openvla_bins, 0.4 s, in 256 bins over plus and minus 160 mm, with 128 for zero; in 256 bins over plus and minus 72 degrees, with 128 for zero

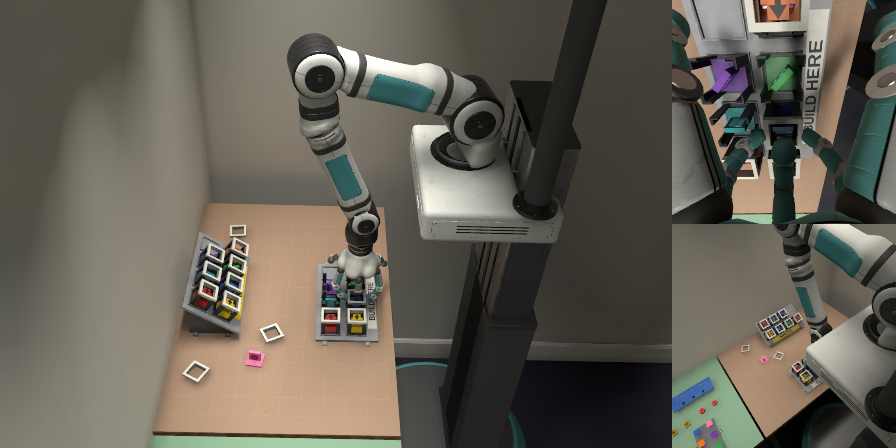R 53 172 1805, -3 76 65, 56 55 -62, 97, tips 0 -119 127, 111 -36 129, 17 25 148, 12 -17 93, -30 -8 148. Base. Camera 2219, 3 -76 -65

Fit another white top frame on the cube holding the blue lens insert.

128 128 128 128 128 128 163 128 128 128 128 128 128 129 127 127 128 128 128 128 127 127 128 128 128
